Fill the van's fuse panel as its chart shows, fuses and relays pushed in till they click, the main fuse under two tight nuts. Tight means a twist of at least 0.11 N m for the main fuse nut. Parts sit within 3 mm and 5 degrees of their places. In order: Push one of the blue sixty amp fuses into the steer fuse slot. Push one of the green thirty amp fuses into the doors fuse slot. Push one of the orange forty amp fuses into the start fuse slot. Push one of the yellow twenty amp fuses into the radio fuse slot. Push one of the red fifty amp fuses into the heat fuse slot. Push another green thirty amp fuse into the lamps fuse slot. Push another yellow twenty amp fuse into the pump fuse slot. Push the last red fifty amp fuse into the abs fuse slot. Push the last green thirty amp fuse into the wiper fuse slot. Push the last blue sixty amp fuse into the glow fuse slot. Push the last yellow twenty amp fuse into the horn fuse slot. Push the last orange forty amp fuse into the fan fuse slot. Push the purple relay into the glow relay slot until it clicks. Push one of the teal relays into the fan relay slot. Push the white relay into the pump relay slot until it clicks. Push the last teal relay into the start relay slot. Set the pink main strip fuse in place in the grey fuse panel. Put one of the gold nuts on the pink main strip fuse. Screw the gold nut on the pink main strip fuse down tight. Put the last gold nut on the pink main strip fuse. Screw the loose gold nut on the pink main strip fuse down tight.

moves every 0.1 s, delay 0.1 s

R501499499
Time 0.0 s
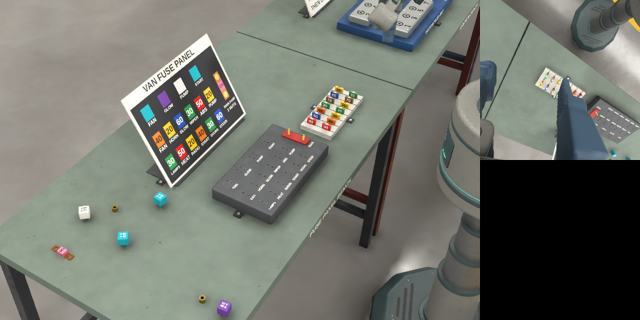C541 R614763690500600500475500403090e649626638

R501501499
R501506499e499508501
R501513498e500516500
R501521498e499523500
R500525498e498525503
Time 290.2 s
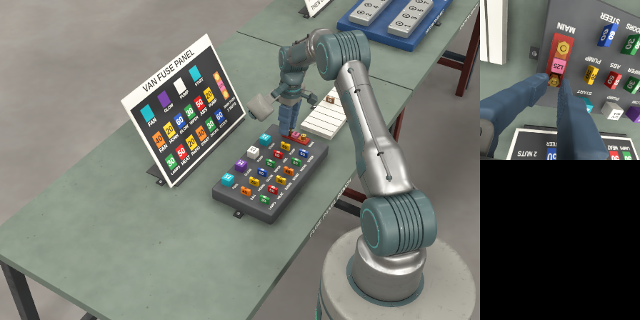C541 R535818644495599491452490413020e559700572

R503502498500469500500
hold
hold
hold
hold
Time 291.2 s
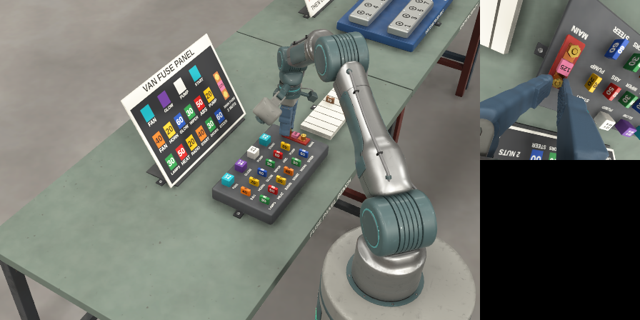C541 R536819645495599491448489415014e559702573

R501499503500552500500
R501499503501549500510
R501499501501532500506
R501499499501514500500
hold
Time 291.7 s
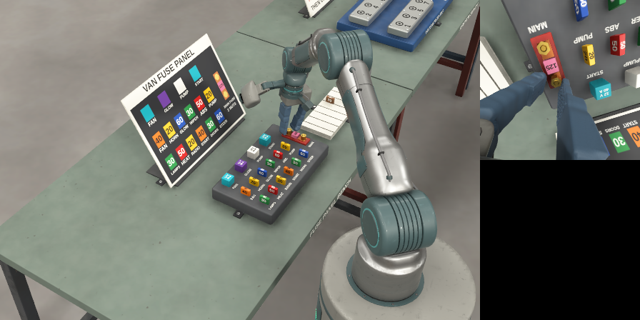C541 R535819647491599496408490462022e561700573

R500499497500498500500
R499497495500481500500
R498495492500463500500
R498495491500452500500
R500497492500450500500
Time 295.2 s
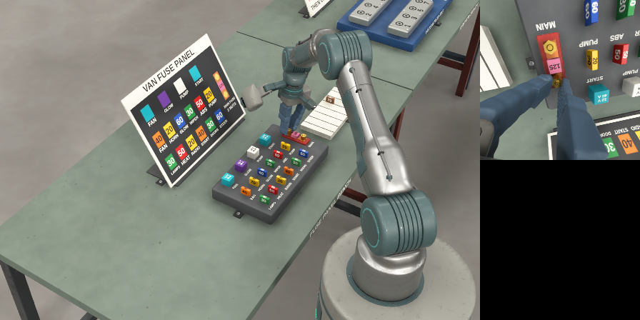C541 R536819647491599495415490449014e561700573

R501499499500516500510
R501499499500514500506
R501500498500507500500
hold
R500499498500498500500
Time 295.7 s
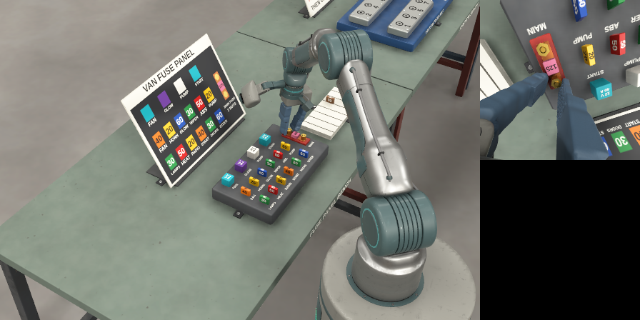C541 R536819647490599496408490463021e561700573

R499497495500481500500
R497495492500463500500
R498495491500452500500
R500496492500450500500
R503500495500450500500
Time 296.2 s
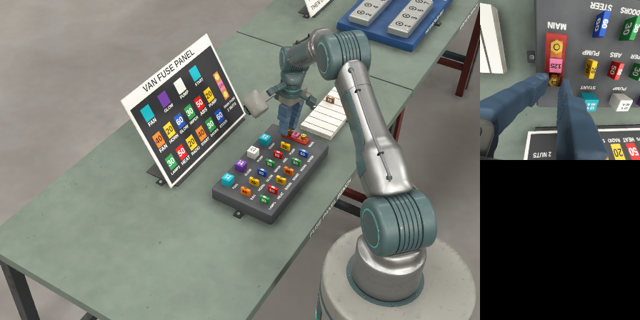C541 R535818644494599491445490417020e559700572

R504503496500453500489
R504503498500469500500
hold
hold
R501500498500503500500
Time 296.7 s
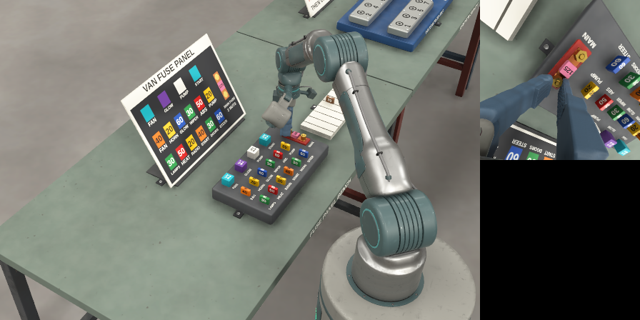C541 R536819644498599490487490401014e558702573

R501500499500511500500
R500500500500520500500
R500500501500526500500
R501500501500526500500
R502500500500518500500
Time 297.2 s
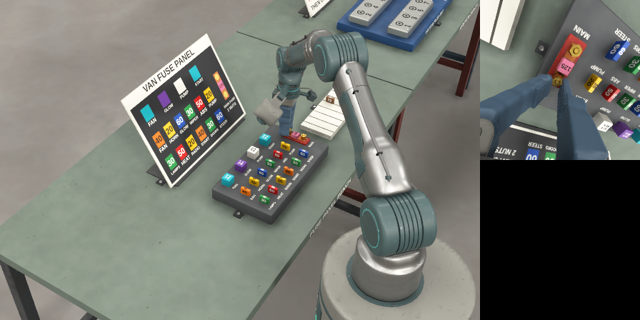C541 R535819645496599491460490409015e559702573

R503500498500509500504
hold
hold
R504500497499502500500
hold
hold
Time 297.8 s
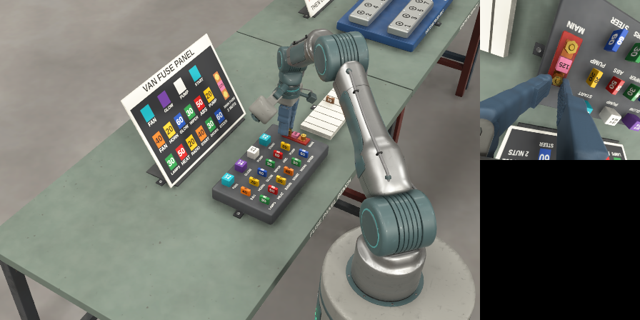C541 R535819645495599491454490412015e559701573

R504500497500502500510
R504500497500502500506
R502498499500501500500
R500488499
R501474498
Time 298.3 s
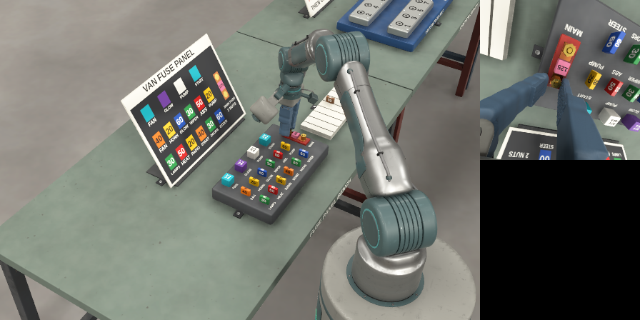C541 R536819644495599491453490412021e559701573

R504455495501501499500
R510444492503500499529
R516444490505500498500
R521453489506500497500
R519467491505500497500
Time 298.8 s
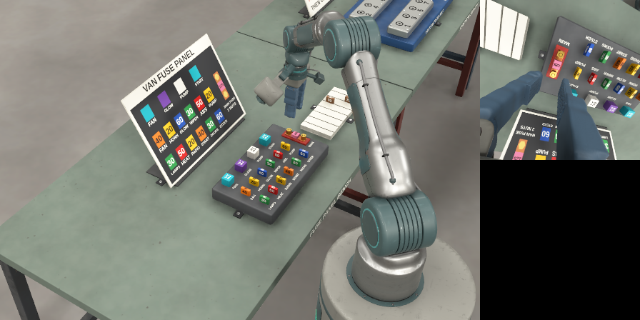C541 R540797641497600496453495412042e562687565

R513478493503500498500
R507489496
R503496498500500499500
hold
hold
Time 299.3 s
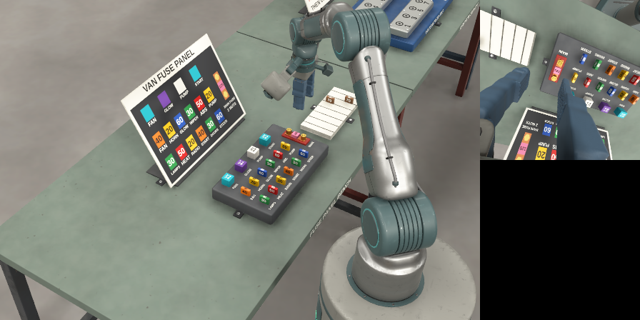C541 R544789640500600500453500412050e565678558

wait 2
R501498498
R500498497
hold
R500498498
hold
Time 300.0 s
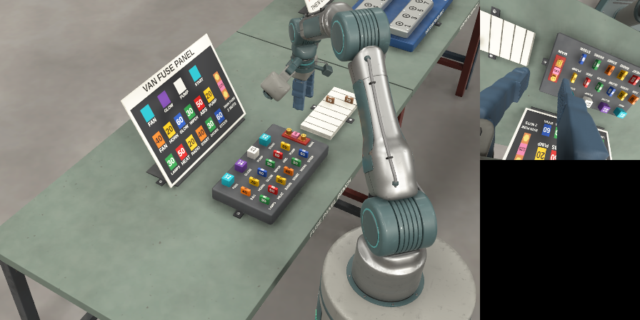C541 R544789639500600500453500412050e564678558

hold
hold
hold
hold
hold
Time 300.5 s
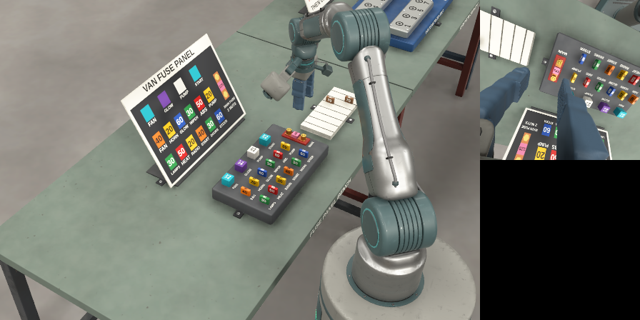C541 R544789639500600500453500412050e564678558

hold
hold
hold
hold
hold
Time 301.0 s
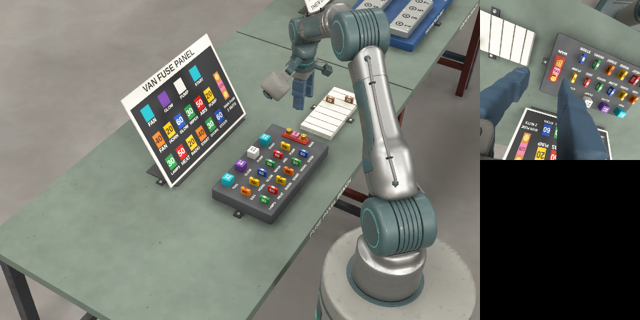C541 R544789639500600500453500412050e564678558

done
